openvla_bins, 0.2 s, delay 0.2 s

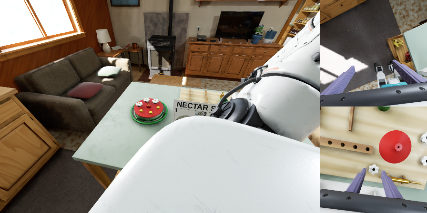R 382 83 614, 0 76 65, 98 12 -15, 52. L -431 126 33, 0 77 64, 47 -57 68, 128. Base. Head -62 40. Camera 527, 0 -77 -64

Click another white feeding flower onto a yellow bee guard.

128 139 137 128 127 128 103 128 128 128 128 128 128 255 128 128 128 128 128
